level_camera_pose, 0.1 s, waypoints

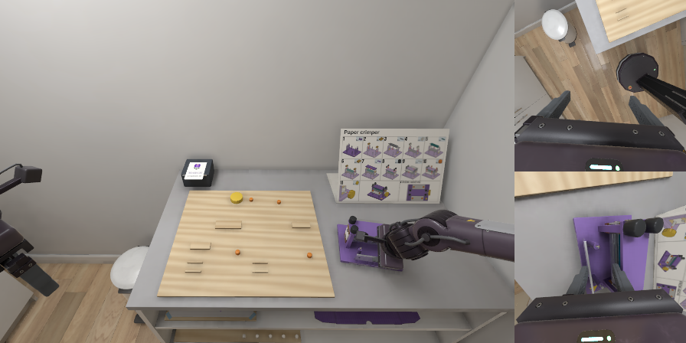R 368 663 417, 9 89 45, 15 -46 88, 45. L -385 386 204, 0 100 0, 89 0 -45, 110. Base. Camera 737, 0 64 77, 100 0 0
R592666354509589545515454588045 L404596301500600500589500455110 B500500500

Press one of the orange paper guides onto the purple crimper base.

R591653351509589545516454587045
